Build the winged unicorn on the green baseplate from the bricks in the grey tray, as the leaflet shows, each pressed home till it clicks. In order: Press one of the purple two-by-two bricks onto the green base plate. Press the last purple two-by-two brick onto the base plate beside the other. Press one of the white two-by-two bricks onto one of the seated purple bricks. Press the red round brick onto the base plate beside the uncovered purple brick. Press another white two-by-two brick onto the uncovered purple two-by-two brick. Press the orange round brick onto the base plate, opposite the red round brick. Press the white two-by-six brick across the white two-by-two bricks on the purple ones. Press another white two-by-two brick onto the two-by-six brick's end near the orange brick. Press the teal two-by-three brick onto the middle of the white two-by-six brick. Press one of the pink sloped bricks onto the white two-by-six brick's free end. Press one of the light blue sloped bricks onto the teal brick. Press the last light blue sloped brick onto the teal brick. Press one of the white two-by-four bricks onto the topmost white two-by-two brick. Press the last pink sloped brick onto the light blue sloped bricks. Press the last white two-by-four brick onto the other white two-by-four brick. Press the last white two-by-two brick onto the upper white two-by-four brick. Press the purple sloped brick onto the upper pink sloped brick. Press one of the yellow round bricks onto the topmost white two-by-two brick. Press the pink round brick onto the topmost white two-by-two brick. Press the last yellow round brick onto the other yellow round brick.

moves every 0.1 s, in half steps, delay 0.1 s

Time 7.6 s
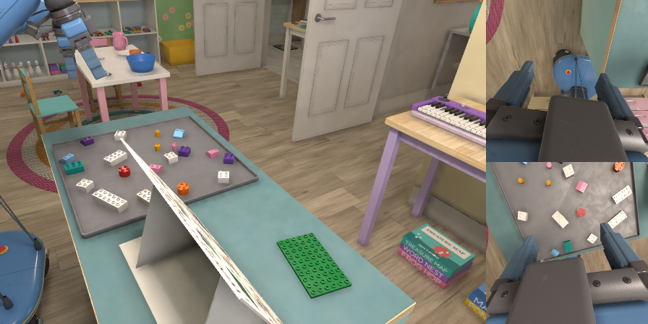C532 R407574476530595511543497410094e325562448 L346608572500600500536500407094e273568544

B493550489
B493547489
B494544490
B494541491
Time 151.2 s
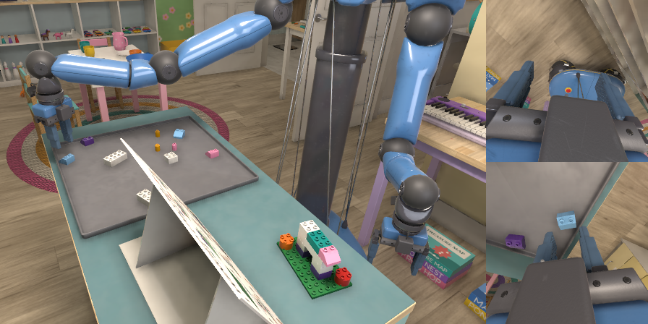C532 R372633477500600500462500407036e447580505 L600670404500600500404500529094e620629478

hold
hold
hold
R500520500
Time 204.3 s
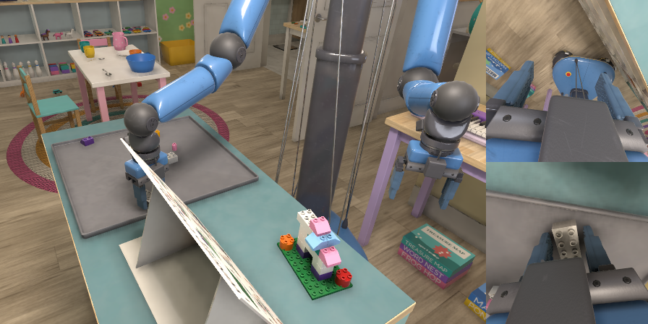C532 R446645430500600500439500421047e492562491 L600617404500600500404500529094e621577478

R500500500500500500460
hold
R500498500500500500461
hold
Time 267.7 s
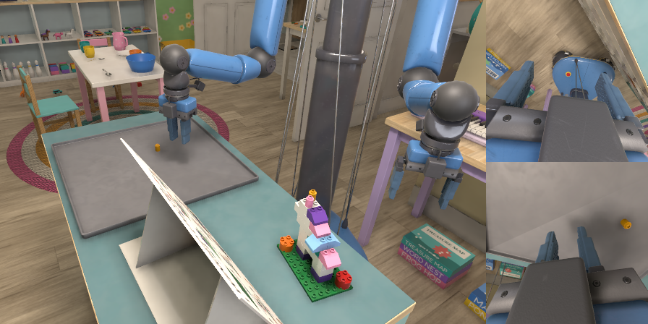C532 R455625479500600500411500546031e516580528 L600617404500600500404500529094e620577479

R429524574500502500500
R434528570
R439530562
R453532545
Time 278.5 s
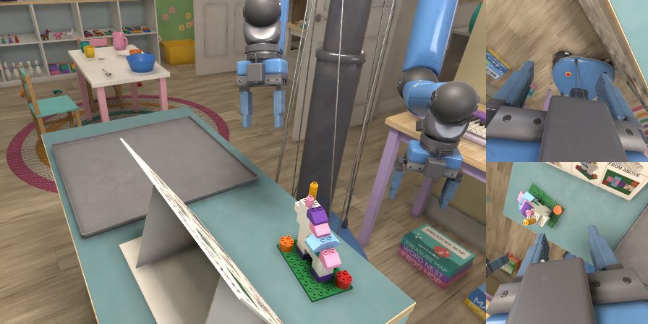C532 R513581415505592460409521537060e519574502 L600617404500600500404500529094e620577478

hold
hold
hold
hold
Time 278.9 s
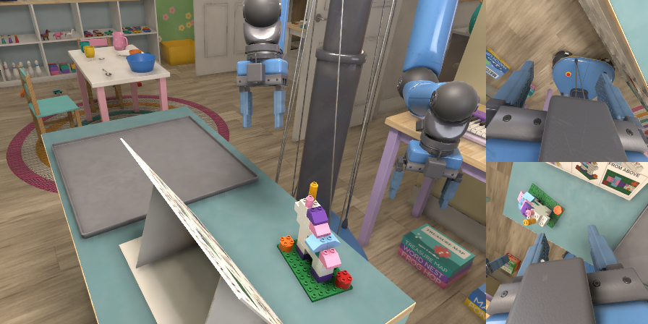C532 R513581415505592460409521537060e519574502 L600617404500600500404500529094e620577478

done
